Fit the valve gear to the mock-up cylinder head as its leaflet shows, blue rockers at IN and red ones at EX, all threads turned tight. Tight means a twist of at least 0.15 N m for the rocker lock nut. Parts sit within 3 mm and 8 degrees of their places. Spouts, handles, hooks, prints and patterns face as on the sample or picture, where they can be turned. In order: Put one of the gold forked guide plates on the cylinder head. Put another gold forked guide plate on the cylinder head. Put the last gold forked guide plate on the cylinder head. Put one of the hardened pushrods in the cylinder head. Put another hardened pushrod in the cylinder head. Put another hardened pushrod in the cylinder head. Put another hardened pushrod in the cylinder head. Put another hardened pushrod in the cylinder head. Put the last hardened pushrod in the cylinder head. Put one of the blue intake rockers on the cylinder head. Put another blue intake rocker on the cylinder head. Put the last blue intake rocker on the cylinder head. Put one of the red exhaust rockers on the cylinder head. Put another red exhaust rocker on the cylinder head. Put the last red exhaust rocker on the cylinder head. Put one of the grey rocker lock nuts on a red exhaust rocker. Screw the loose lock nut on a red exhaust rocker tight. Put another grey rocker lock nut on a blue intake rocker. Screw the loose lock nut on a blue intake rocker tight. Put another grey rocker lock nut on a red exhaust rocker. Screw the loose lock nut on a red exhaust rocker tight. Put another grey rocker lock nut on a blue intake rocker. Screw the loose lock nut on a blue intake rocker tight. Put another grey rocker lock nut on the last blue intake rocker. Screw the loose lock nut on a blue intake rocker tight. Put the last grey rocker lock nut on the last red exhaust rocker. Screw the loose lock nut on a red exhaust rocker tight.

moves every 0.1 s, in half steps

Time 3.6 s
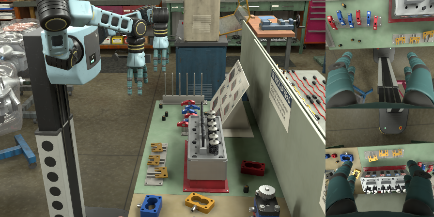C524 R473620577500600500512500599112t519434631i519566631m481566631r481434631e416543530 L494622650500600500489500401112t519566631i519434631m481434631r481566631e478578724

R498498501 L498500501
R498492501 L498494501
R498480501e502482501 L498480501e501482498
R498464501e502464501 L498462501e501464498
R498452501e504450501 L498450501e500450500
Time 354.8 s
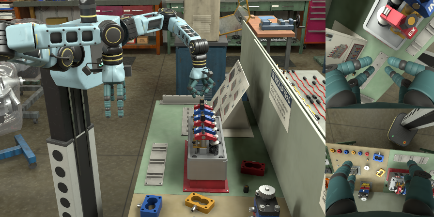C524 R461610508500600500496500600112t519434631i519566631m481566631r481434631e388555486 L538655639504600492417499444026t519521609i519479609m481481631r481519631e499581707

L506536564502386499500
L506534564502386499500
L506534564500386500500
L508534565500386500500
L506536564500386500500
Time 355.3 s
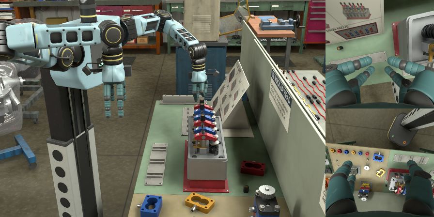C524 R461610508500600500496500600112t519434631i519566631m481566631r481434631e388555486 L540663651508600498481499402026t519521609i519479609m481481631r481519631e493583712

L506536564502386499500
L507536562502386499500
L507534562502386499500
L509534563500386500500
L508534565500386500500
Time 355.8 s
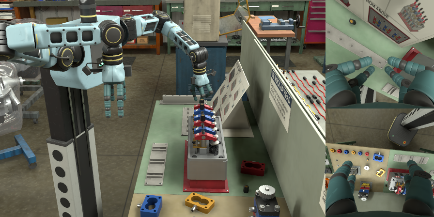C524 R461610508500600500496500600112t519434631i519566631m481566631r481434631e388555486 L542670664507600505556500417026t519521609i519479609m481481631r481519631e490584714

L508536565500386500500
L508536565502386501500
L508536565502386501500
L509534563502386499500
L509534563502386499500
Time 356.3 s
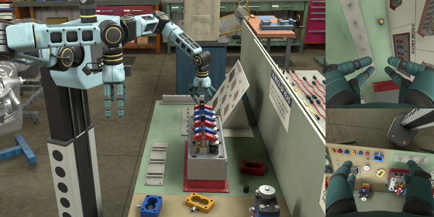C524 R461610508500600500496500600112t519434631i519566631m481566631r481434631e388555486 L544677677501600508598500481026t519521609i519479609m481481631r481519631e490585714

L507534562502386499500
L508536565500386500500
L508540565500386500500
L508546565500386500500
L508552565502388499500
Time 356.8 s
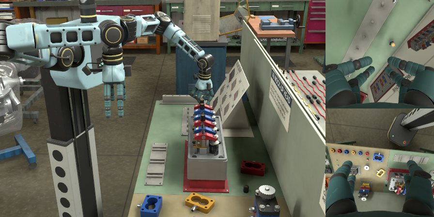C524 R461610508500600500496500600112t519434631i519566631m481566631r481434631e388555486 L546685690495600507582501557026t519521609i519479609m481481631r481519631e492586713

L507554560502392499500e526512483
L507554556502402499500e529510479
L506542545501422498500
L503530532501444498500
L501516519
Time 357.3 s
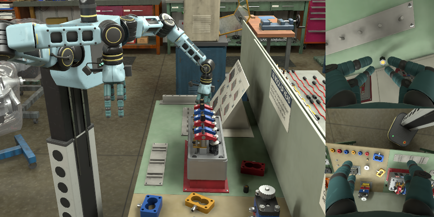C524 R461610508500600500496500600112t519434631i519566631m481566631r481434631e388555486 L547695700491600503533500594026t519521609i519479609m481481631r481519631e496588709

L500506508500486500500
hold
hold
hold
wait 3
L497498497
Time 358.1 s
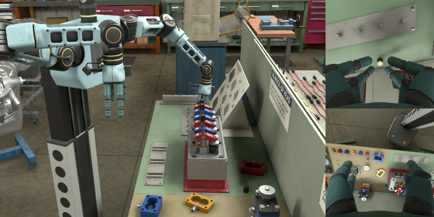C524 R461610508500600500496500600112t519434631i519566631m481566631r481434631e388555486 L547696701491600502527500596026t519521609i519479609m481481631r481519631e497589709

hold
hold
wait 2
L496506501501496498500
L495516503501494498500
L495532503500492500500
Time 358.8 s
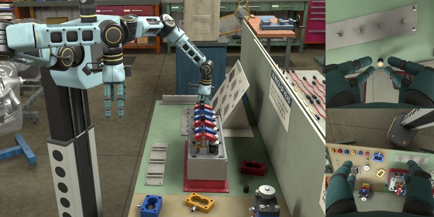C524 R461610508500600500496500600112t519434631i519566631m481566631r481434631e388555486 L547697701492600502526500597026t519521609i519479609m481481631r481519631e497589709

L495544503500494500500
L498542501
L498532501
L498518501
hold
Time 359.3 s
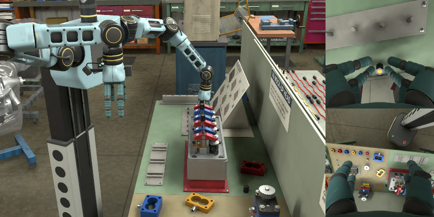C524 R462610508500600500496500600112t519434631i519566631m481566631r481434631e388555486 L547704701491600502523500597026t519521609i519479609m481481631r481519631e500592705

hold
hold
hold
Lm500507500r500493500
hold
hold
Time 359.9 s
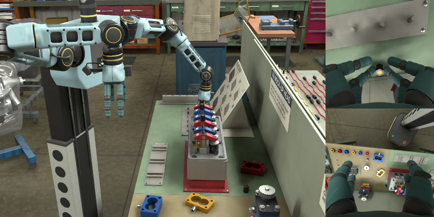C524 R461610508500600500496500600112t519434631i519566631m481566631r481434631e388555486 L547705702491600502523500597026t519521609i519479609m481484632r481516631e500593705

Lm500504499r500496499
Lm500507498r500493499
Lm500509497r500491498
Lm500511497r500489497
Lm500513496r500488496
Lm500515495r500487495
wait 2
L498486499
L497472497
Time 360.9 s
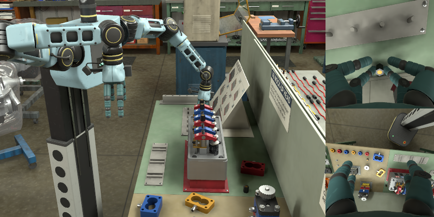C524 R461610508500600500496500600112t519434631i519566631m481566631r481434631e388555486 L547704702491600502523500597026t519521609i519479609m481486632r481514632e500593705

L496444484
L493422467
L490402433
L485394402500502500500
L482390374500504500500
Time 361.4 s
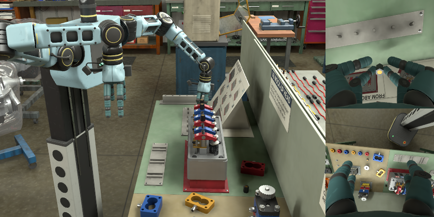C524 R461610508500600500496500600112t519434631i519566631m481566631r481434631e388555486 L545688691492600502524500597026t519521609i519479609m481486632r481514632e494587711

L480390359500506500500
L479390350
L479390348500506500500
L478390346
L477392348499506502500
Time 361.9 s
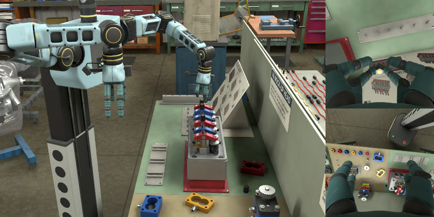C524 R461610508500600500496500600112t519434631i519566631m481566631r481434631e388555486 L542666662493600503527499596026t519521609i519479609m481486632r481514632e494584711

L476392347
Re500500500 L476392345499506502500e570474439
L474396345e576468426
L475402343499506502500e581462409
L474422336499506502500
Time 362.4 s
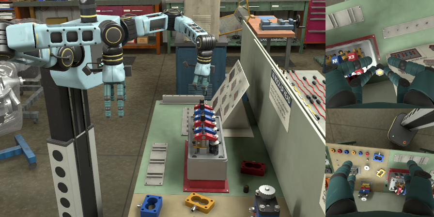C524 R461610508500600500496500600112t519434631i519566631m481566631r481434631e388555486 L538646631492600503530499595026t519521609i519479609m481486632r481514632e507580699

L474444330498506501500
L473470326498506501500
L472492330498506501500
L474506347
L477516371498504499500
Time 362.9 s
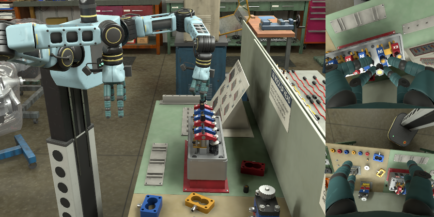C524 R461610508500600500496500600112t519434631i519566631m481566631r481434631e388555486 L533642599492600504534499594026t519521609i519479609m481486632r481514632e521576673

L484516406
L488512440
L492508471
L495504488
hold
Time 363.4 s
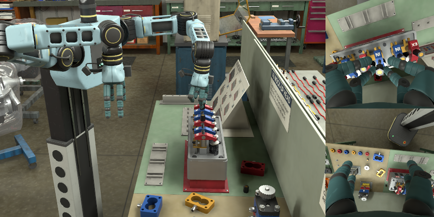C524 R461610508500600500496500600112t519434631i519566631m481566631r481434631e388555486 L531644588492600504534499594026t519521609i519479609m481486632r481514632e523577661

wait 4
L499498504
hold
hold
L499500504
L499500504
hold
hold
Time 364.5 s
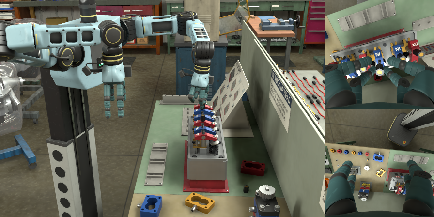C524 R461610508500600500496500600112t519434631i519566631m481566631r481434631e388555486 L531644588492600503534500594026t519521609i519479609m481486632r481514632e523578661

L499504504
L499510502
L499518502
L498524501e501506496
Re502498501 L497526503e502504494
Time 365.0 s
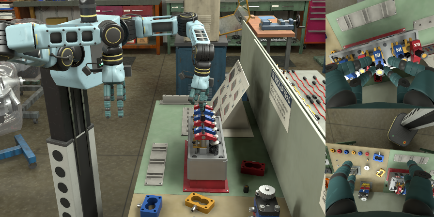C524 R461610508500600500496500600112t519434631i519566631m481566631r481434631e388555486 L531647588492600503534499594026t519521609i519479609m481486632r481514632e523578661

L497526503
L498522501
L499516502
L499510502
hold
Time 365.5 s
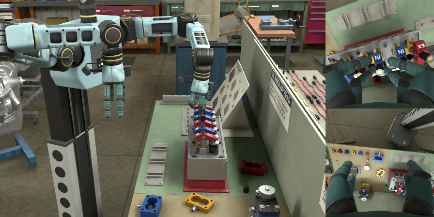C524 R461610508500600500496500600112t519434631i519566631m481566631r481434631e388555486 L531650588492600503534499594026t519521609i519479609m481486632r481514632e523579660

hold
hold
L502504507500538500500
L505504512500578500500
L510504517500618500500
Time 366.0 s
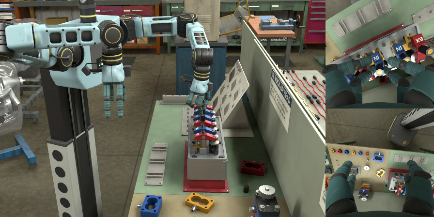C524 R461610508500600500496500600112t519434631i519566631m481566631r481434631e388555486 L532650589493600505555500584026t519521609i519479609m481486632r481514632e523579660

L516502517500642500500
L519502514502654501500
L522502511502660501500m500502499r500498499
L524502505502662501500m500503498r500496498e500492494
L523502500500664500500m500505497r500494497
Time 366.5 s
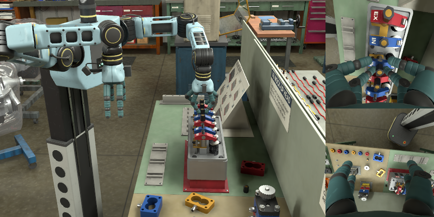C524 R461610508500600500496500600112t519434631i519566631m481566631r481434631e388555486 L536651591501600508600500494026t519521609i519479609m481485632r481515632e523580661

L522502496500664500500m500507496r500492496
L517500490500664500500m500510495r500491495
L514500487501662498500m500512495r500490495
L511498482501662498500
L506498481498662499500e501496498
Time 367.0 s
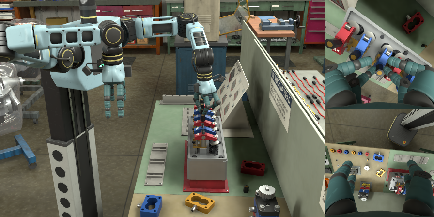C524 R461610508500600500496500600112t519434631i519566631m481566631r481434631e388556486 L540651588508600503538500408026t519521609i519479609m481486631r481514631e523579661

L502498480498662499500
L497498480498662499500
L491498481498662499500
L487498482500662500500
L482500484500662500500
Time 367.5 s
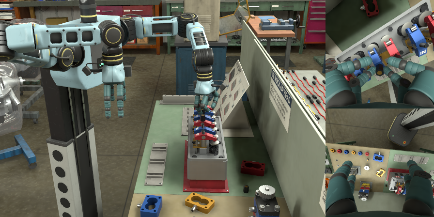C524 R461610508500600500496500600112t519434631i519566631m481566631r481434631e388555486 L539651584506600495434500425026t519521609i519479609m481486631r481514631e523579661

L478500489500662500500
L477498493498664499500e499506502
L475498499498664501500e499502502
L476498503499662502500
L476498510500662500500
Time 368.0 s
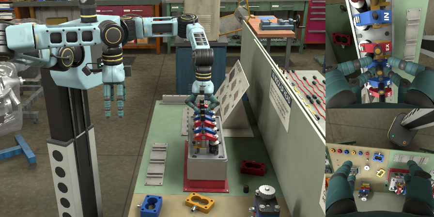C524 R461610508500600500496500600112t519434631i519566631m481566631r481434631e388555486 L534651582498600492403500526026t519521609i519479609m481486630r481515630e523580661

L477498514500660500500
L480500517500650500500
L486500519500634500500
L492498514500592500500
hold
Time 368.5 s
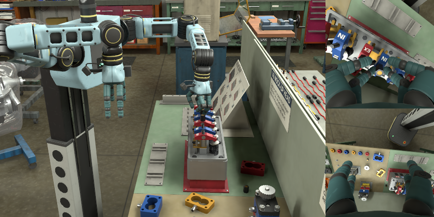C524 R461610508500600500496500600112t519434631i519566631m481566631r481434631e388555486 L531651585492600497460500592026t519521609i519479609m481486631r481514630e523582661

L498498506501520502500
hold
hold
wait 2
Lm500493500r500507500
Lm500489500r500511500
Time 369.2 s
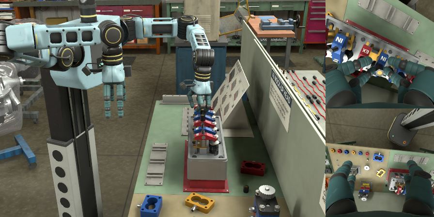C524 R461610508500600500496500600112t519434631i519566631m481566631r481434631e388555486 L531651585491600498465499594026t519521609i519479609m481485630r481515630e523582661

Lm500490499r500510499
Lm500495500r500504500
Lm500502500r500498500
Lm500504501r500496501
hold
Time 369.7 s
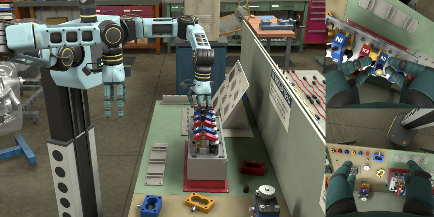C524 R461610508500600500496500600112t519434631i519566631m481566631r481434631e388555486 L532651585491600498465499594026t519521609i519479609m481478630r481522630e523582661

hold
hold
L499498498499472498500
L502496494499438498500e502494499
L505496489501398498500
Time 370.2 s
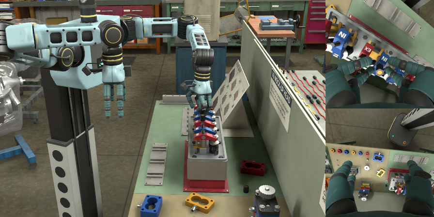C524 R461610508500600500496500600112t519434631i519566631m481566631r481434631e388555486 L532651584493600496448500586026t519521609i519479609m481480631r481520631e523582661

L512496489500370500500
L516498488500352500500
L521498492498344499500e499494502
L521500498498340499500e499492502
L522498502498340499500e500490500
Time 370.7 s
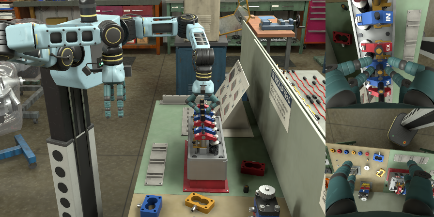C524 R461610508500600500496500600112t519434631i519566631m481566631r481434631e388555486 L536651582499600492400500501026t519521609i519479609m481480631r481520631e523580661

L521500508500340500500e500494500
L519498512500340500500e500494500
L516498517501338498500e500492494
L513500520501338498500
L508500523501338498500
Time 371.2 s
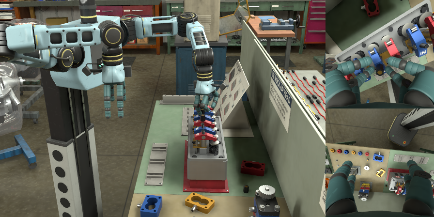C524 R461610508500600500496500600112t519434631i519566631m481566631r481434631e388555486 L540651585507600496454500411026t519521609i519479609m481480631r481520631e523579661

L503498526500340500500
L499498527500340500500
L495498526500340500500
L489498524501340498500
L486500521501340498500e501498496
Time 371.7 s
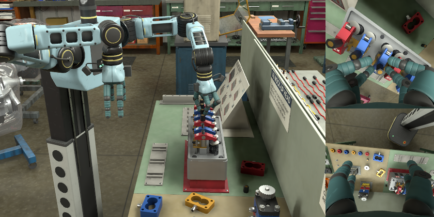C524 R461610508500600500496500600112t519434631i519566631m481566631r481434631e388556487 L539651589507600504558499419026t519521609i519479609m481480631r481520631e523579661

L480500517502340501500e500496492
L478500512500340500500
L475500507500340500500
L476498503500340500500
L475498499500338500500
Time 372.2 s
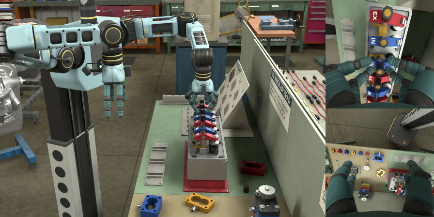C524 R461610508500600500496500600112t519434631i519566631m481566631r481434631e388556487 L535651591499600508599499515026t519521609i519479609m481480631r481520631e523579661

L476500495499342502500
L482498491500358500500
L486500490499382502500
L492500493500422500500
hold
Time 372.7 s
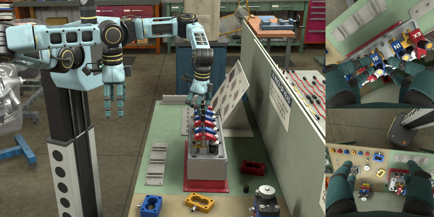C524 R461610508500600500496500600112t519434631i519566631m481566631r481434631e388556487 L532651589493600505555500583026t519521609i519479609m481480631r481520631e523580661

hold
hold
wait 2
Lm500509500r500491500
hold
hold
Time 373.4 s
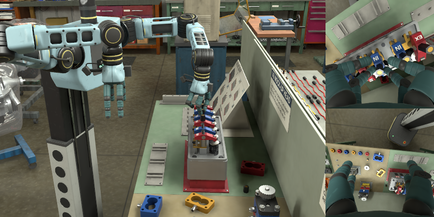C524 R461610508500600500496500600112t519434631i519566631m481566631r481434631e388556487 L532651589493600505553500585026t519521609i519479609m481485631r481515631e523580661

Lm500507499r500494499
Lm500510498r500491498
Lm500513497r500487497
Lm500515496r500486497
Lm500517494r500485495
Lm500517493r500482493
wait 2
L500500506500528500500
L504500509500562500500
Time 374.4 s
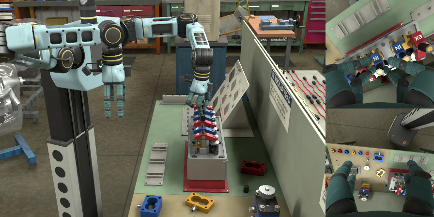C524 R461610508500600500496500600112t519434631i519566631m481566631r481434631e388556487 L532651589493600505555500584026t519521609i519479609m481486633r481514633e523580661

L509500513502602501500
L515500515502632501500
L519502512500648500500
L521502508500656500500
L522502502500660500500e500498500
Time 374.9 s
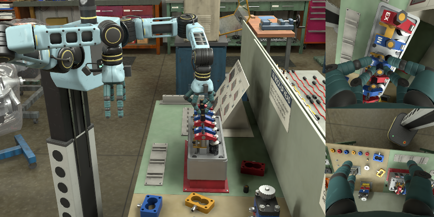C524 R461610508500600500496500600112t519434631i519566631m481566631r481434631e388556487 L535651591499600508599500515026t519521609i519479609m481486633r481514633e523580661

L521500498500660500500e500492494
L521502493500662500500
L518502489500660500500
L515500484501660498500
L509500482501660498500
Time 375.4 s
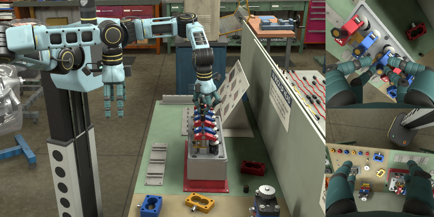C524 R461610508500600500496500600112t519434631i519566631m481566631r481434631e388557487 L539651589506600505558500419026t519521609i519479609m481486633r481514633e523580661

L504500478501662498500
L500502479500662500500e501498498
L494502477500660500500
L489500480498660499500
L484500483498660499500
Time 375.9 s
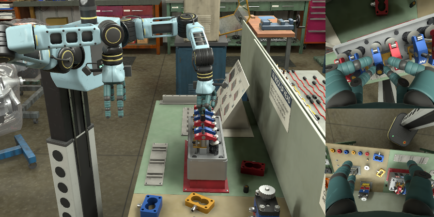C524 R461610508500600500496500600112t519434631i519566631m481566631r481434631e388556487 L540651585507600497454500411026t519521609i519479609m481486633r481514633e523580661

L481500486498662501500
L478502491499660502500
L476502495500660500500
L475500501498660499500
L476500505498660501500e499506502
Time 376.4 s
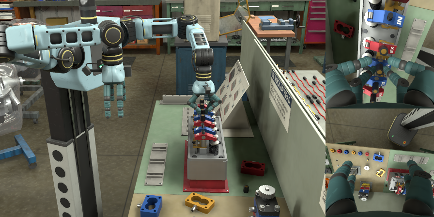C524 R461610508500600500496500600112t519434631i519566631m481566631r481434631e388556487 L535651582500600492400500501026t519521609i519479609m481486633r481514633e523582661

L476500512499662502500e499504502
L479500515499658502500e500502500
L483502516500642500500e500504500
L487502515500616500500e500504500
L492500512500578500500e500502500
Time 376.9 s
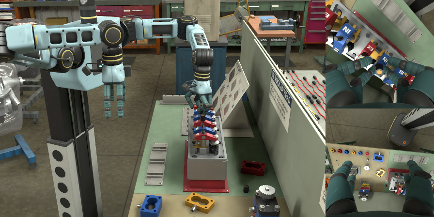C524 R461610508500600500496500600112t519434631i519566631m481566631r481434631e388556487 L532651584493600496448500586026t519521609i519479609m481486633r481514633e523582661

Le500500494
hold
hold
hold
hold
Lm500492500r500508500
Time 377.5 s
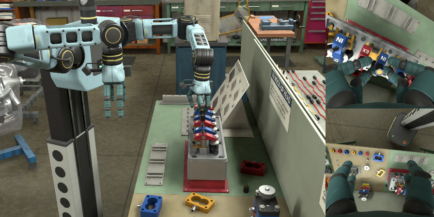C524 R461610508500600500496500600112t519434631i519566631m481566631r481434631e388556487 L531651585492600498465500594026t519521609i519479609m481486633r481514633e523582661

Lm500489500r500511500
hold
Lm500494499r500506499
Lm500501499r500499499
Lm500504499r500497499
Lm500504499r500496499
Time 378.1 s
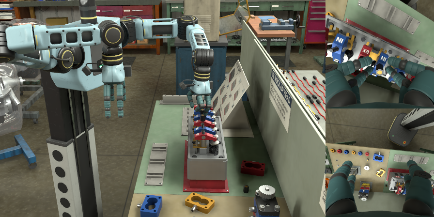C524 R461610508500600500496500600112t519434631i519566631m481566631r481434631e388556487 L531651585492600498465500594026t519521609i519479609m481478632r481522632e523582661

hold
hold
L501498498500472500500
L502498494500440500500
L507498490500400500500
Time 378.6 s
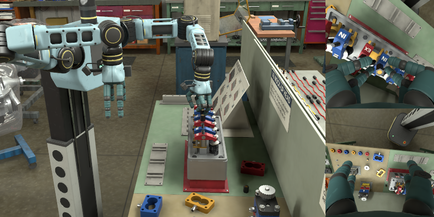C524 R461610508500600500496500600112t519434631i519566631m481566631r481434631e388556487 L532651584493600496449499586026t519521609i519479609m481480631r481520631e523582661

L512498489500372500500
L515498490498354499500
L519498493498346499500e499490502
L521498498498344499500
L522498502500342500500
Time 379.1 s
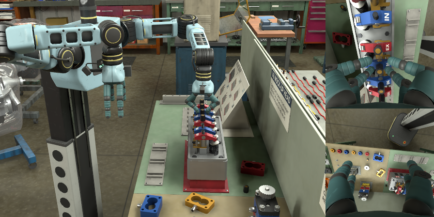C524 R461610508500600500496500600112t519434631i519566631m481566631r481434631e388556487 L535651582499600492400499504026t519521609i519479609m481480631r481520631e523581661

L521498506500342500500
L519500512501342498500
L516500515501344498500
L513500520501344498500
L510498522500344500500e500494500
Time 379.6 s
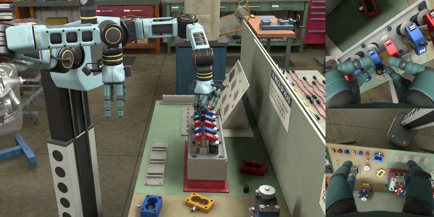C524 R461610508500600500496500600112t519434631i519566631m481566631r481434631e388556487 L539651584507600496449500414026t519521609i519479609m481480631r481520631e523581661

L505498524500342500500e500488494
L501498525501342498500e500488494
L495500526501342498500
L491498524501342498500
L485500523500342500500
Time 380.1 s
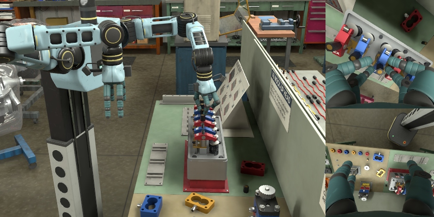C524 R461610508500600500496500600112t519434631i519566631m481566631r481434631e388556487 L539651589507600504553500415026t519521609i519479609m481480631r481520631e523579661

L482500518500342500500
L479498515500344500500
L476498510500344500500
L476498505502344501500e501502498
L475500499502342501500e500500492
